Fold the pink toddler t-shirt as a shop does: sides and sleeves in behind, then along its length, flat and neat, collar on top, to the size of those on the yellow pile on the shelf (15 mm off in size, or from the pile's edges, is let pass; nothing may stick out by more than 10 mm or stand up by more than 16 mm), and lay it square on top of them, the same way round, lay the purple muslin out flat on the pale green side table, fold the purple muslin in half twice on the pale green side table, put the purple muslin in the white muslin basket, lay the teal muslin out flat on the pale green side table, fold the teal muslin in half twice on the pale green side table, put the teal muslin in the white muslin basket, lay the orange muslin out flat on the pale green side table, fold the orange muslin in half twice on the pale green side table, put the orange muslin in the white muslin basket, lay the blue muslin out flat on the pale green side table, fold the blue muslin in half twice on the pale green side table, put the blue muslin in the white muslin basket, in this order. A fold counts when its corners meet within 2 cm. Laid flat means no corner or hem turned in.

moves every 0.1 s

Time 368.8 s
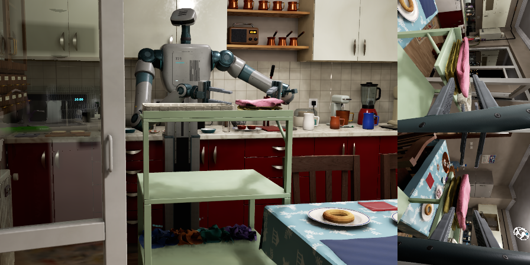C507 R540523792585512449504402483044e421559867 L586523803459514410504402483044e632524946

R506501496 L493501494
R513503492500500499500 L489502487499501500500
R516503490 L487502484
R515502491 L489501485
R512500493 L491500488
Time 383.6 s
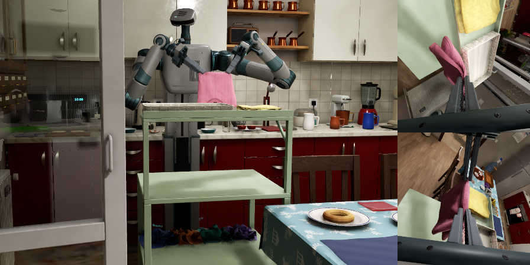C507 R506495808579558480517448416006e411526837 L535494814451569447518448416005e622498891

R478534511502499501500e477527521 L478534512503501500500
R478535511503499501500 L479535512503500500500
R481537511504500501500 L482537511504500501500
R484540510504500501500 L485540511504500501500
R488542511504500501500 L488542510504500501500
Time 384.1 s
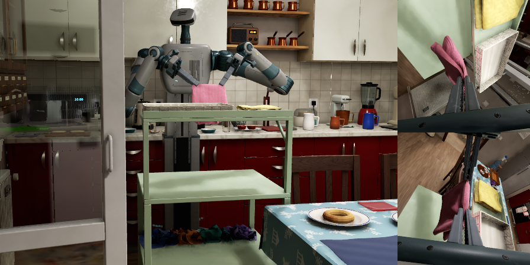C507 R499510812578560483518452414006e402536846 L528510818450571450518452414005e620507892

R489543510504500501500e485527527 L489542510504500501500
R490543511504500501500e487527527 L490543510504500501500
R490543510504500501500e487525528 L489543511504500501500
R490543510504500501500e486523528 L490543510504500501500
R489543509504500501500e486521528 L489542510504500500500
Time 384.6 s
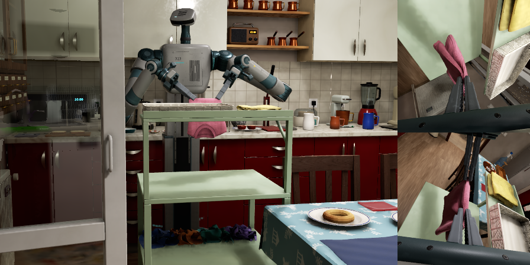C507 R495528815578561486519457412006e396547858 L524527821449573454519457412005e618517897

R489543509504500501500 L490543510504500500500
R489543510504500501500 L490543510504500500500
R490543510504500501500 L490543510504500501500
R490540510504500501500 L490540510504500501500
R493529507 L493529508
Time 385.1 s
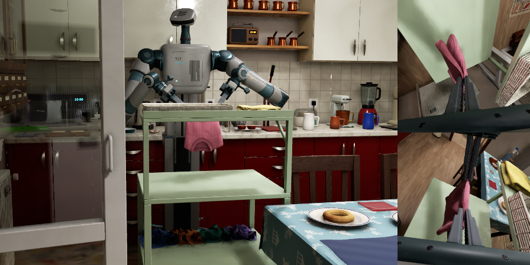C507 R491545819577563490519462410006e390555869 L520545825449575458519462409005e615526902

hold
hold
hold
hold
hold
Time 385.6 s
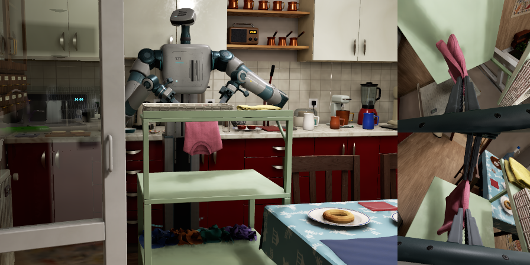C507 R490548819577563490519463409006e388556872 L519547825449575459519463409005e615528903

hold
hold
R500499501 L501499501
hold
hold
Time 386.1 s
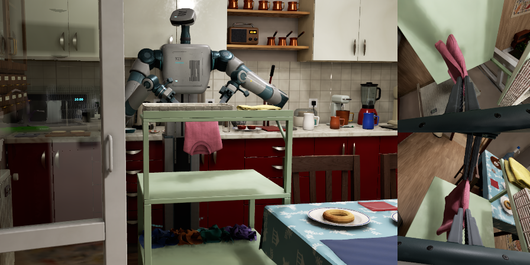C507 R490548819577563490519463409006e388556872 L519547825449575459519463409005e615528903

L500500501
R500499501
hold
hold
R500500501 L500500501
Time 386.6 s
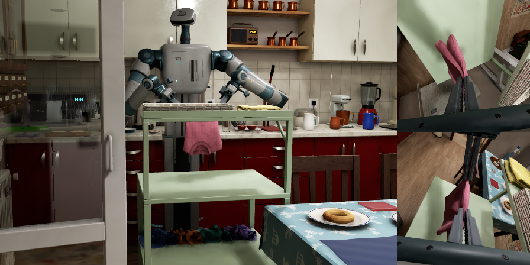C507 R490548819577563490519463409006e388556872 L519548825449575459519463409005e615528903

R500506501e504508500 L500506501e501505499
R500515502e504517500 L500515501e501514499
R500525502e503526501 L500525501e500523500
R500531501e501529502 L500531501e500529501
R499531501e500529501 L499531501e499530501
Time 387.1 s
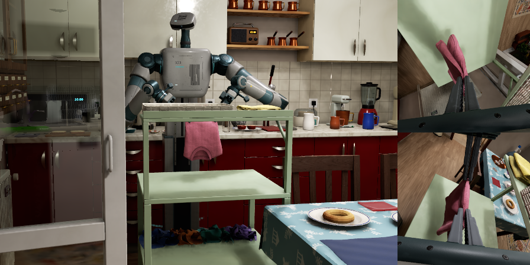C507 R491556819577563490519463409006e389563873 L520556825449575459519463409005e615534904

R499530501e500528500 L499529501e499529500
R499524501e501527497 L499523501e500527498
R500516501e502521495 L499515501e500520497
R500507501 L500507501
hold
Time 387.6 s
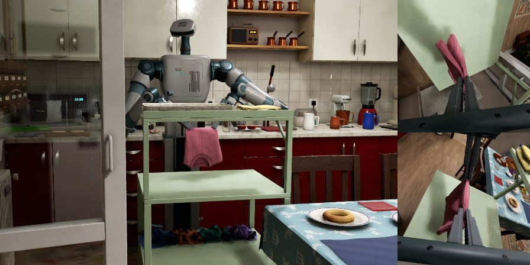C507 R491564819577563490519463409006e389572872 L519564825449575459519463409005e615544903

hold
hold
hold
hold
R497501510502500500500 L498502510502500501500
R495503520504500501500 L496504520504500501500
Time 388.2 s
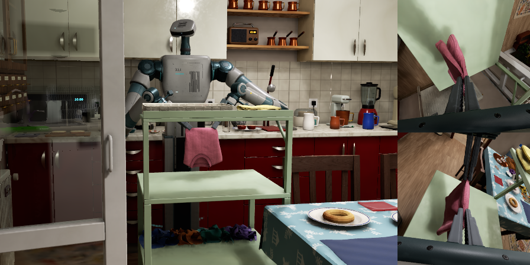C507 R491564820577563490519463409006e389572872 L519564826449575459519463409005e615544903

R494505528506500501500 L494505528505500501500
R494506532506500501500 L493505531506500501500
R494506532506500501500 L493505531506500501500
R493506531506500501500e495506513 L493506531506500501500
R493506531507500502500e495506513 L493506531506501501500
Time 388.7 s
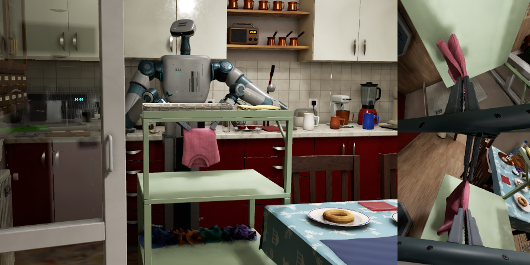C507 R488566831576565495519470406006e385575878 L517566837447577464520470407005e616546907

R493506531507500502500e495506513 L494506531506501501500
R494506532506500502500 L494506531506501501500
R494506531506500501500 L494506531506500501500
R494506531506500501500 L494507531507500501500
R494507530507499501500 L494508530507500502500
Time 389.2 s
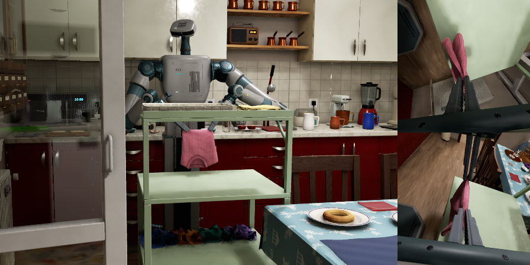C507 R486569843575567500519479404006e383577884 L515569849446579471520478404005e617547911

R494508529507499501500 L494509529507500502500
R494509528507499501500 L493509528506500502500
R494509528506500501500 L493509528506500501500
R494509528506500502500e495506517 L494509528506500501500
R494509529506500502500 L494509529507500501500
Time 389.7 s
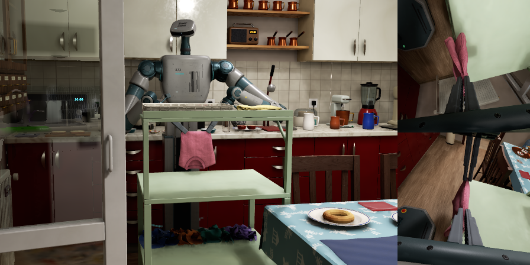C507 R484573854574567506520488403006e379578890 L512573860444580478520487403005e618550915

R494510527506500502500 L495510527506500501500
R496516520506500501500 L496517520506501501500
R497524512505500501500 L497524512505501501500
R498530506505499501500 L498529506505500501500
R499532503504500501500 L499532503504500501500
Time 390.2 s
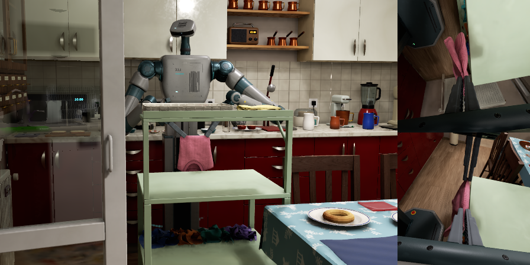C507 R482580862572568512520496402006e377580898 L511581867443581485520495402005e618553920

R499533503504500501500 L500533503504500501500e499508513
R500532502504500501500 L500532502504500501500e498507510
R501529495504500501500 L501528495504500501500e497505504
R502525487505500501500 L502524488505500501500
R503522481506500501500 L504522481506500501500
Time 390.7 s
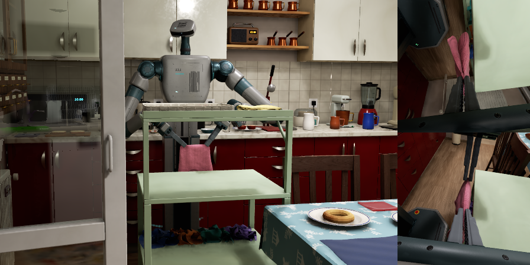C507 R482593861571568516521502402006e377582902 L511593867442581490520502402005e616556923

R504520478506501502500e514502487 L505520478506499501500
R504520478506500502500e515502486 L505520477506499501500
R504519479506500502500e515502486 L504519478506500501500
R504517479506500501500 L504517479506500501500
R504515478506501502500 L505514478506500501500
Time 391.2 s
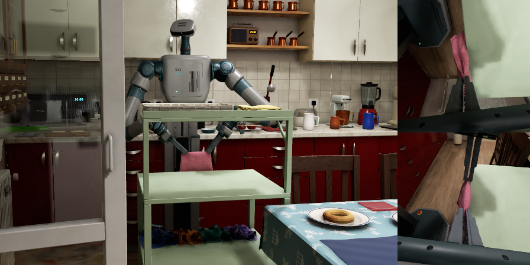C507 R484601852570568523521511403006e383582897 L513601857440580497520511403005e613557919

R504513478507501502500 L504512478507500501500
R504512478507500502500 L505512478507500501500
R505512478507500502500 L504512478507500501500
R505511478507500501500 L504512478507499501500
R504511478507500502500 L505512478507499501500
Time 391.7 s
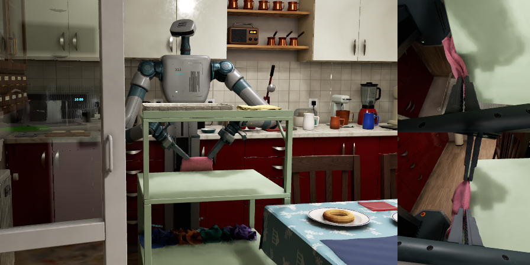C507 R486607842569566529520521404005e389581888 L515607848439579505519521404005e609558911

R504511478507500502500 L505512478508500501500
R505512477508500502500 L505511476508500501500
R505512475508501502500 L505511475508500502500
R505512473509501502500 L505511474508500502500
R505511473509500502500e525491473 L506512474509500502500
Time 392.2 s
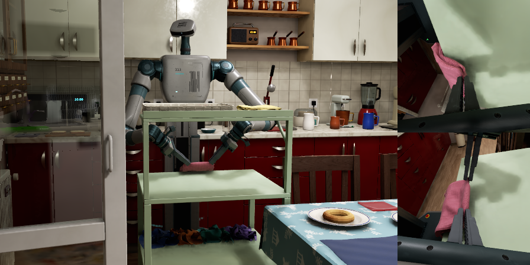C507 R488612832567564537519533408005e396578878 L517612838437576514519532407005e602558903

R505511473509500502500 L505512473509500501500
R505511473508500502500 L506511473508500501500
R505510476507500502500 L505510475507500501500
R505508478505500502500 L504508478506499501500
R504507480504501502500 L504507480505499500500
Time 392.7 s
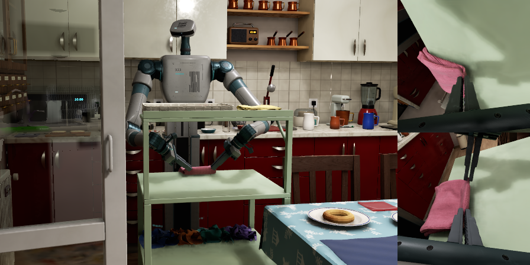C507 R490616822566561545519544412005e406574867 L519617827435572523518544412005e593557891

R504506482504501502500 L504506482504500500500
R502504487 L502504488
L501502493
hold
hold
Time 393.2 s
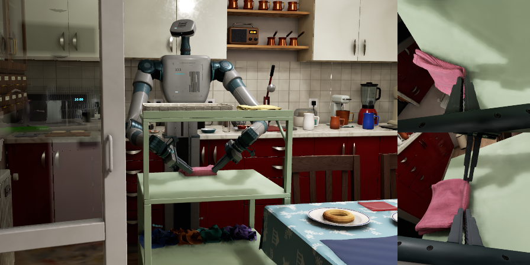C507 R491618816565560546518548414005e410570862 L520618822435571526517547413005e588555886

R500499501
hold
hold
hold
R500500500 L500500500
hold
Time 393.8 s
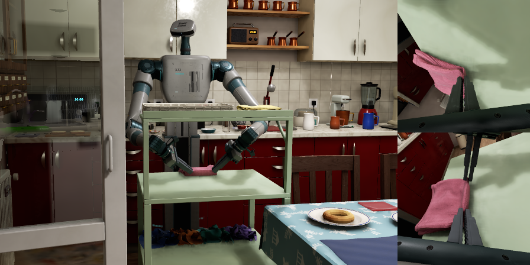C507 R491618816565560546518547414005e410570862 L520619822435571525517547413005e588555886

hold
hold
L500499501
hold
hold
R500499501500500500519 L500499501500499500519
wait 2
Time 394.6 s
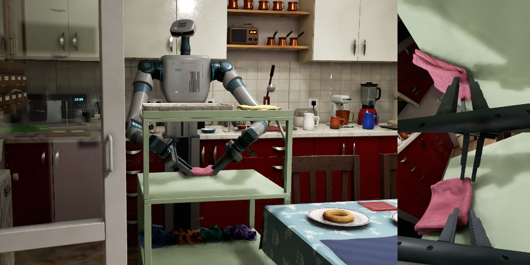C507 R491619816565560546518547414024e410570862 L520619822435571525518547414024e588555886

L500499501500500500500
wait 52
R499499502 L500498502
hold
hold
hold
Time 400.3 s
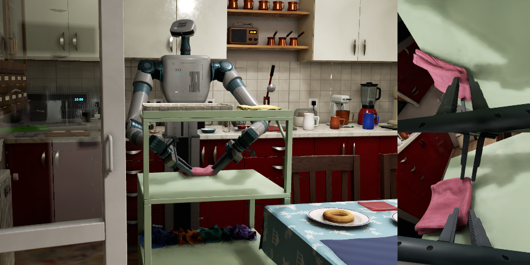C507 R491619816565560546518548414024e410570862 L520619822435571525518547414024e588555886

L499499501
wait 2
R489487494495500499500 L510487500496499501500
R480476489492500498500 L519477498492499501500
R479476489492500498500 L520477498492499501500
L512485500
R496494499 L504494501
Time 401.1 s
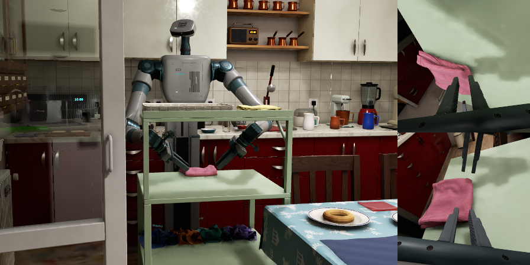C507 R486613813566562542518541410024e404570862 L525613821434573519518541410024e594554890

hold
hold
hold
hold
Re496494494
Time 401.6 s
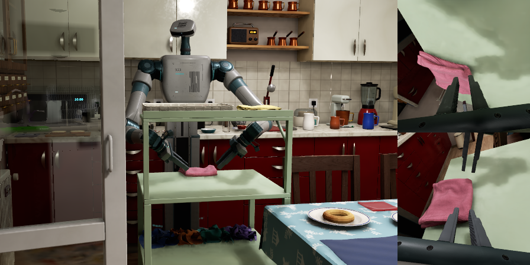C507 R486612813566562542518540410024e404569862 L526612821434572519518541410024e595554890

Re490489490
Re485485487
Re484484486
R497498503498500499516e481486491 L500498503498500500516
R493495508491500498500e471495504 L503496510491500499500
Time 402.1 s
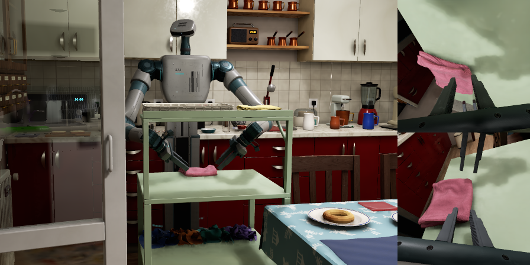C507 R486612813566563541519540410040e398565859 L526612821434572519518540410040e595554890

R487492515485500497500 L507493518485499499500
R484490520480500496500 L508490525480499498500e538504545
R482488522479500495500 L509488527478500498500
R482489522478500495500 L509488527477500498500
R482490520478500495500 L509489526477500498500
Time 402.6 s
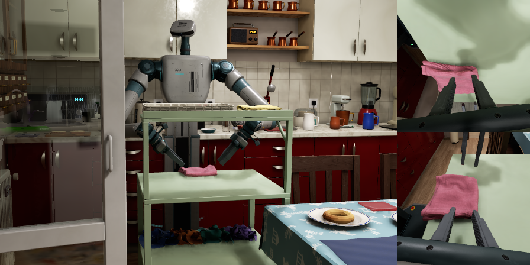C507 R479609820570568523520512403040e380567869 L529609831436577497520512403040e609555907

R482490520478499495500 L509489526478500499500
R483489521478499494500 L508489526478500499500
R482489521478499494500 L509489527478500498500
R482489522478500495500 L508489527477500498500
R482489521478500495500 L508489527477500498500
